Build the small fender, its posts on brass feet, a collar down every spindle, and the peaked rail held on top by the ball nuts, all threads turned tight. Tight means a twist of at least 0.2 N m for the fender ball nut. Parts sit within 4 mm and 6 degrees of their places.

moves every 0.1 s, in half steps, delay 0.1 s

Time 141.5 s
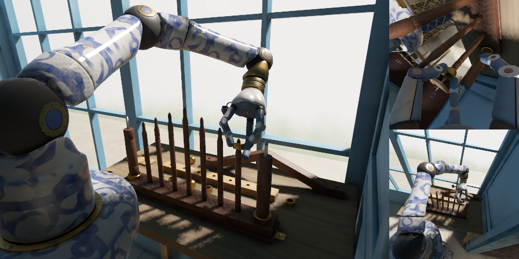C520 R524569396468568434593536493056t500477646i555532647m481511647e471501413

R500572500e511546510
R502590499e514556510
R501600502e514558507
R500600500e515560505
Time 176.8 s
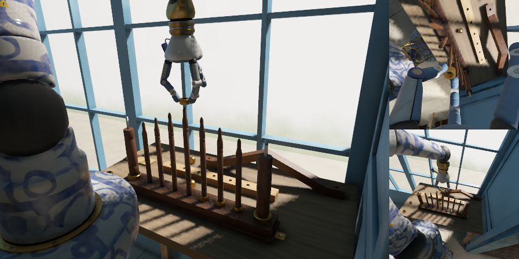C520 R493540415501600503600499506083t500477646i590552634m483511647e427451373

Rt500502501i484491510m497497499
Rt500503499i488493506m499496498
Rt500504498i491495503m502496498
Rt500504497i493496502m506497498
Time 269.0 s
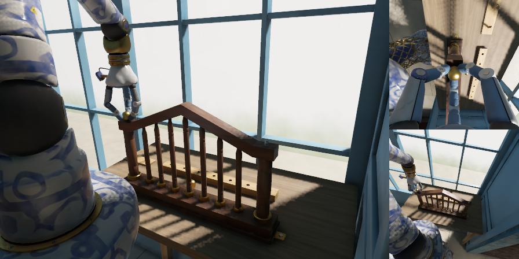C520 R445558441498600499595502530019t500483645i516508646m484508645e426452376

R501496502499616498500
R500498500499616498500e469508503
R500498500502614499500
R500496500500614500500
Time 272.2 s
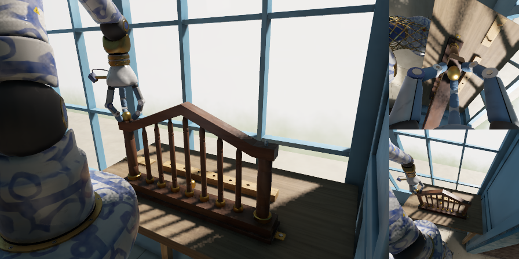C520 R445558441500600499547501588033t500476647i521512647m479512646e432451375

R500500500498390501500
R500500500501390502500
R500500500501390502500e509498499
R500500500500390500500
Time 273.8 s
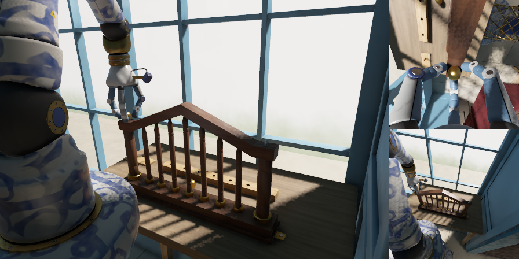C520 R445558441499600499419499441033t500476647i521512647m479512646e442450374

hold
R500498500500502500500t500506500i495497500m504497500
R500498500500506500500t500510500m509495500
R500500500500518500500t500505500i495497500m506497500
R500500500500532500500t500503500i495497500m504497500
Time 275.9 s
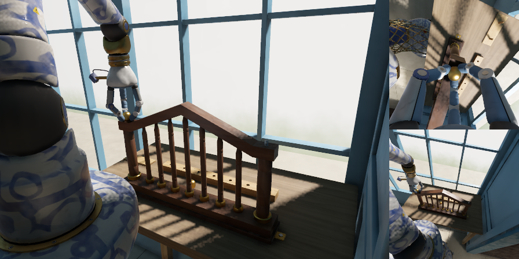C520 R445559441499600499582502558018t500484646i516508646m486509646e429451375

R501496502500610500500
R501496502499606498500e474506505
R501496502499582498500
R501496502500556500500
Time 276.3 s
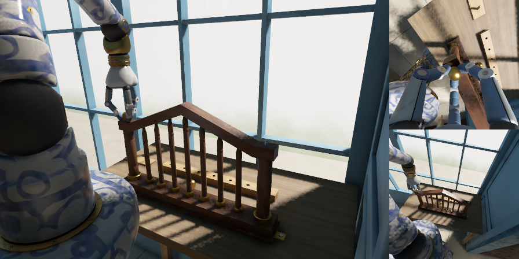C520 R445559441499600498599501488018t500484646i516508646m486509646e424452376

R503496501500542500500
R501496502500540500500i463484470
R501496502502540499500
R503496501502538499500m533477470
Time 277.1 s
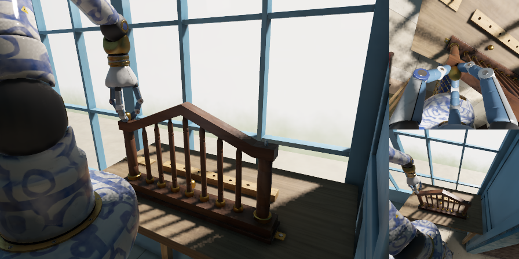C520 R445559441499600499582500443018t500484646i517506646m487510646e421453377

R503496501500514500500
R503496501500514500500
R500500500500496500500i460487470m531475471
hold
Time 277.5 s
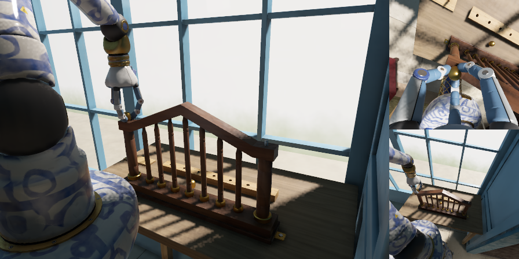C520 R445559441499600499580500439018t500485646i517507646m487510646e421453377

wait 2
R502498499500502500500
Rt500521488i470489480m525482481
Rt500506497i490497496m508494496
Rt500499500i500501500m499500500
Rt500499500i500501500m499500500
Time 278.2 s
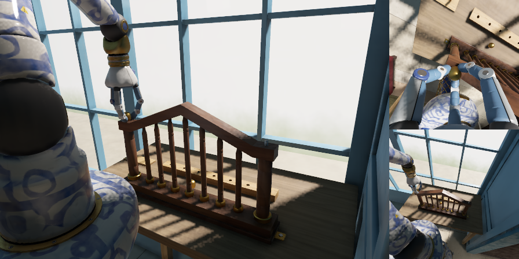C520 R445559441499600499581500441020t500483646i518507646m486510646e421453377

Rt500499500i500501500m498500500
Rt500499499i501501499m498501499
Rt500494500i504504500m495502500
Rt500492500i505505500m494502500
Rt500494500i503504500
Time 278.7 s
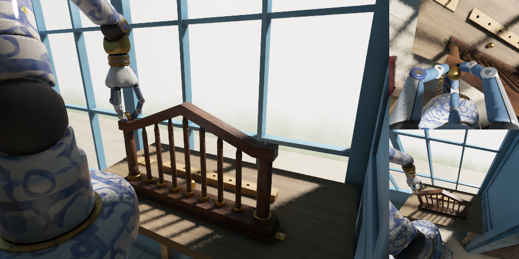C520 R445559441499600499580500440032t500476646i522511647m480513646e421453377

Rt500498500
R500496500
R500484500
R500472500
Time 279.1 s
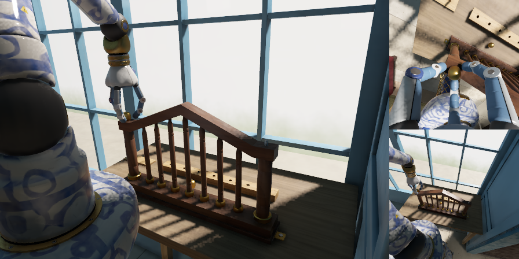C520 R445557441499600499580500440036t500474646i523513646m478513646e422453376

R500466500
R505466497500498500500
R522470490500490500500
R546474482500480500500
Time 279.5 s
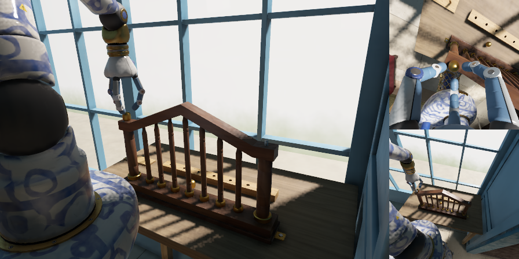C520 R447550440499600499582501443036t500474646i523513646m478513646e424450372

R571468471500464500500
R590460463500446500500
R603456457500430500500
R608458454499420498500
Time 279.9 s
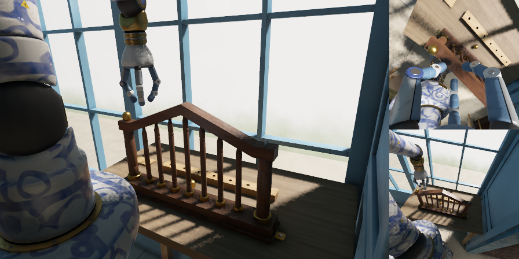C520 R465542433498600500597502478036t500474646i523513646m478513646e433447366

R607462445499416498500
R603468438500422500500
R592476436500436500500
R577480443499452498500
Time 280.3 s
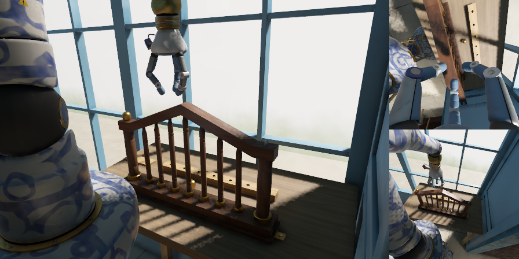C520 R487535421498600500594502533036t500474646i523513646m478513646e441445360

R557482459499470498500
R539486475499486498500
R520492490
R505498497499498498500
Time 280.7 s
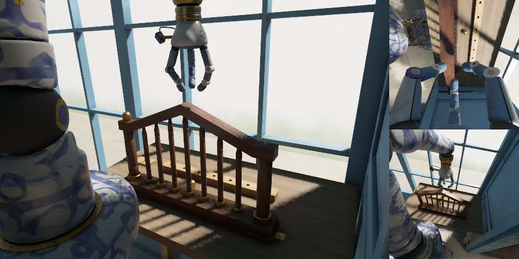C520 R497532414499600500589501546036t500474646i523513646m478513646e443445358

hold
R498500501500500500500
hold
B501501500
B507506500
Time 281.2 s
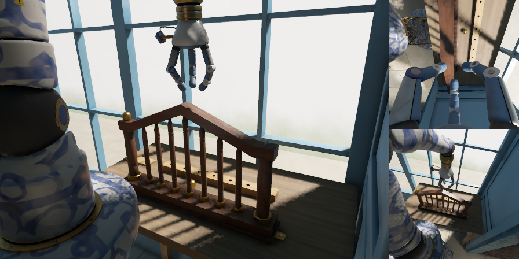C520 R497532415499600500588501547036t500474646i523513646m478513646e443445358

B517515500
B526523500
B532527499
B532527499
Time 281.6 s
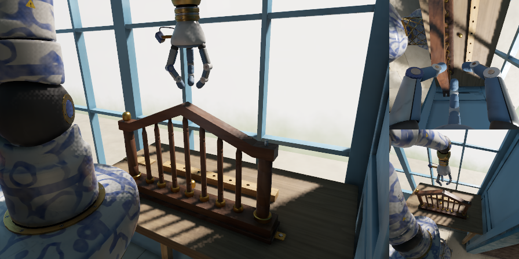C520 R494532428499600500588501547036t500474646i523513646m478513646e441445371

B527523500
B518516500
hold
R501498494
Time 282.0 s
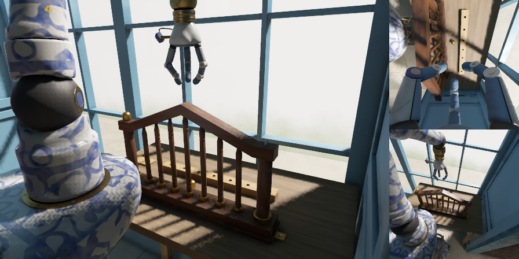C520 R493532439499600500588501547036t500474646i523513646m478513646e440445382

hold
hold
hold
hold
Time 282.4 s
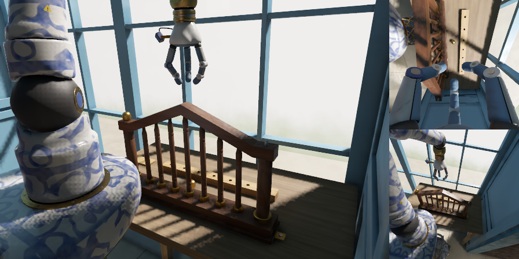C520 R493532438499600500588501547036t500474646i523513646m478513646e440445382

R500502500
R500516500
R499534498
R499560498
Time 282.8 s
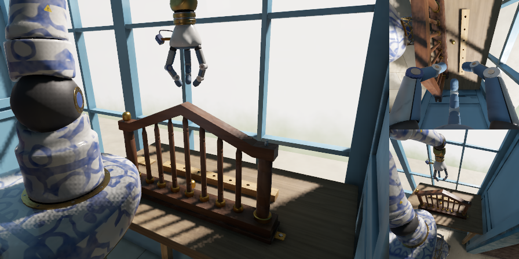C520 R493536438499600500588501547036t500474646i523513646m478513646e440445383

R498584501
R505604504
R509616506
R509622503
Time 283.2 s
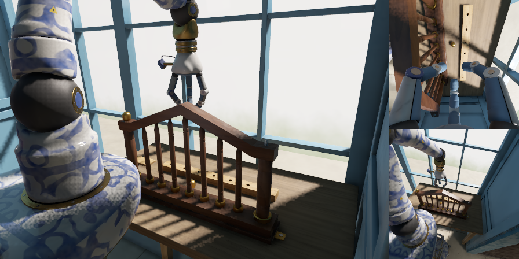C520 R494558438499600499589501546036t500474646i523513646m478513646e441450396

R504624500
R498624497502498499500
R495620496
R492614495e540550558
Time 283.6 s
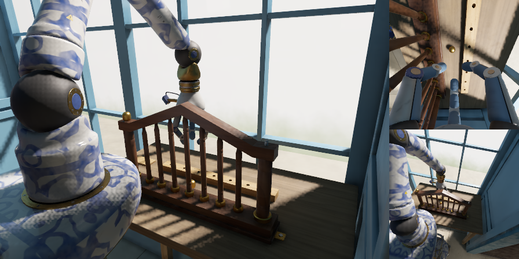C520 R494585438499600499588501547036t500474646i523513646m478513646e449459412

R491608494e543552551
R492590495
R495572496
R496548498
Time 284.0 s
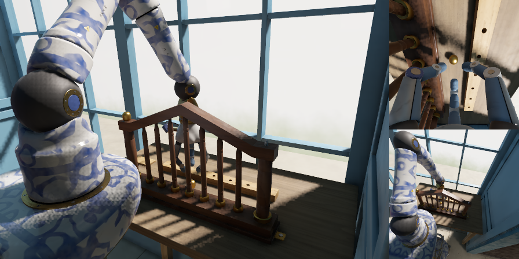C520 R492605437499600499588501547036t500474646i523513646m478513646e458470421

R499530498
R500514500
hold
hold
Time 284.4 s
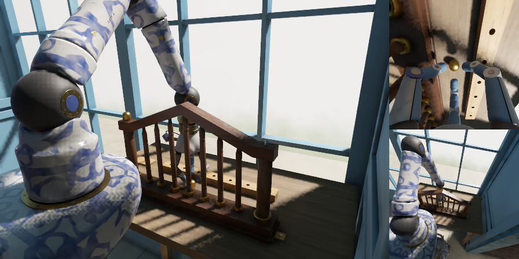C520 R492609437499600500588501547036t500474646i523513646m478513646e460472422

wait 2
R502508499
R501516497
R501524497
R500528500
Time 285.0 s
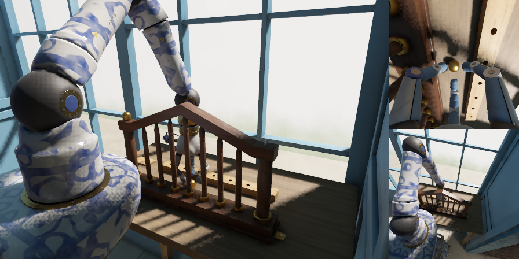C520 R492611436499600500588501547036t500474646i523513646m478513646e463474423

R500524500
R500518500
hold
R500502500
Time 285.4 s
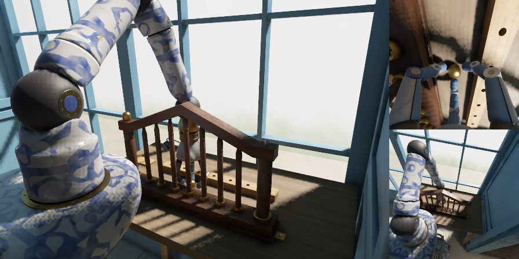C520 R492616436499600500588501547036t500474646i523513646m478513646e465477424

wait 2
Rt500502500i498499500m502499500
Rt500507500i493496500m506496500
Rt500501500i498499500m502499500
Rt500506498i492496497m508495497
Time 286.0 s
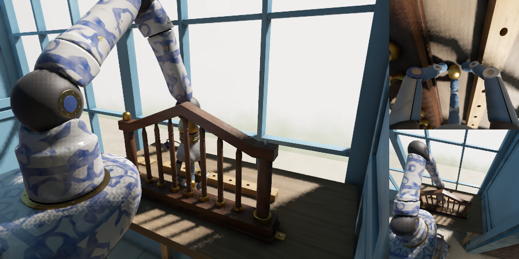C520 R492616436499600500588501547028t500478646i520511646m481511646e465477424

Rt500503500i497499500m503498500
Rt500503501i497498501
Rt500501500i498499500m501499500
Rt500506497i490494495m509494495
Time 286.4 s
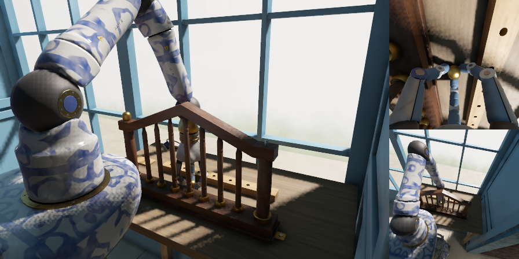C520 R492616436499600500588501547023t500480647i517510647m483510646e465477424

Rt500511494i484490490m516491490
Rt500512493i484490489m517491490
Rt500512494i485491490m515492491
Ri485491491m515492492
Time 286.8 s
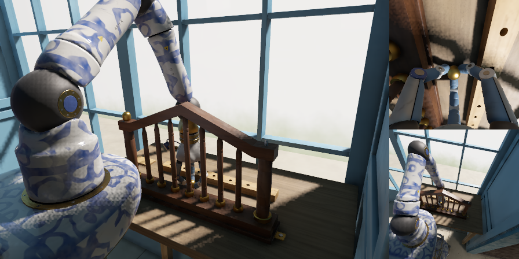C520 R492616436499600500588501547020t500481645i515509645m485508645e465477424

hold
hold
R500496500
R500476500
R502450499502498499500
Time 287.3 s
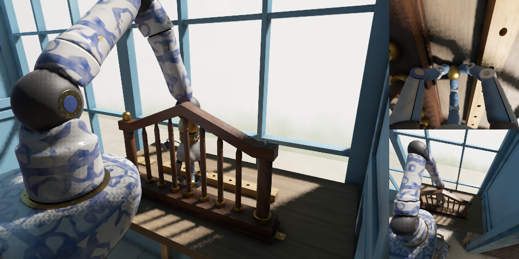C520 R492614436499600500588501547020t500481645i515509645m485508645e464476424

R508422502502482499500
R517402504500464500500
R530388507498444501500
R544384505498428501500
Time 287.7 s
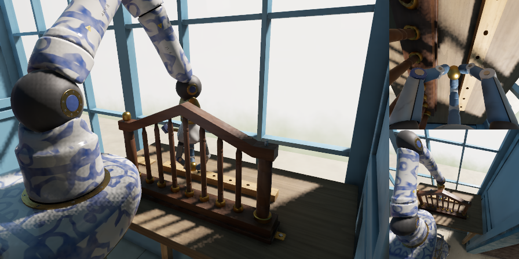C520 R496594437499600501574500567020t500481645i515509645m485508645e457464414

R555386500497416499500e491456442
R561390494499408498500e502464444
R562398486500406500500e512470445
R565406475500404500500
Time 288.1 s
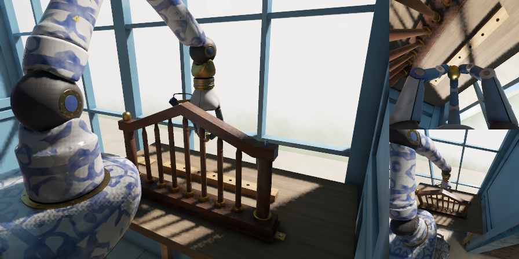C520 R508571437499600501517499599020t500481645i515509645m485508645e457455401

R565418460499404498500
R564430444497406499500
R562444427498406501500
R560458412500406500500
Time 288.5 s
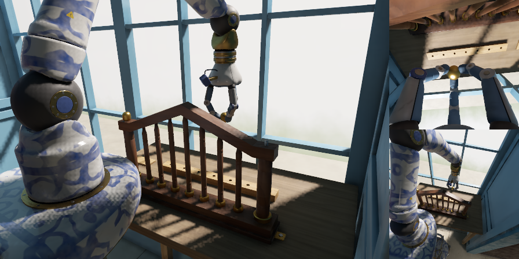C520 R522555425498600501448499585020t500481645i515509645m485508645e461452390

R553470397500408500500
R547480389499410498500
R542488385499420498500
R534494387499434498500
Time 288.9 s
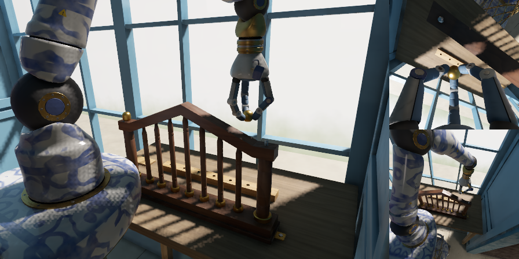C520 R533551402499600501407498536020t500481645i515509645m485508645e465450380

R523498407500454500500
R513502432498474501500
R507504460497488499500
R504506481
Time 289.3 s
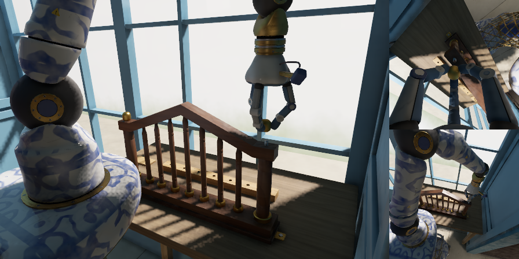C520 R536551386498600501401498513020t500481645i515509645m485508645e466450375

R500506493
R499506498
R500504500
hold
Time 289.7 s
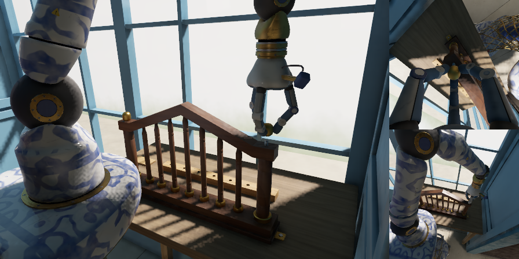C520 R537552385499600500401499513020t500481645i515509645m485508645e467450375

hold
Ri486490492m515493492
hold
hold
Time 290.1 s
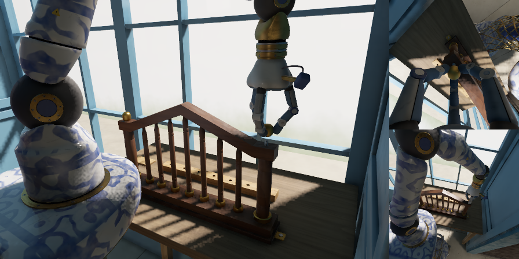C520 R537552385499600500401499513020t500481645i516508645m486509645e467450375

R500502500
R499506498
R499508498
R499510498
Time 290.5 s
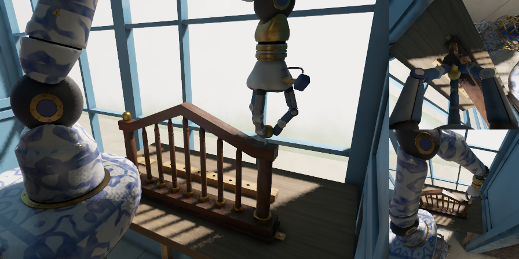C520 R536554385499600500401499514020t500481645i516508645m486509645e467450375

R500510500
R500510500
R500510500i484491491m513492492
R500498500
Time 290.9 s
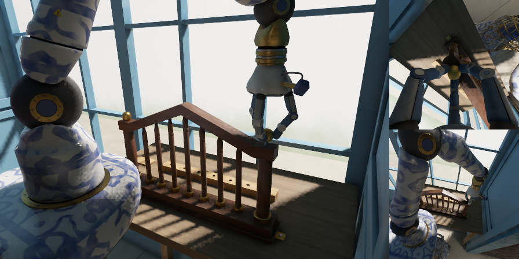C520 R536555385499600500401499514019t500481645i516508645m486509644e468450376

hold
hold
hold
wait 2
R500496500m512492494
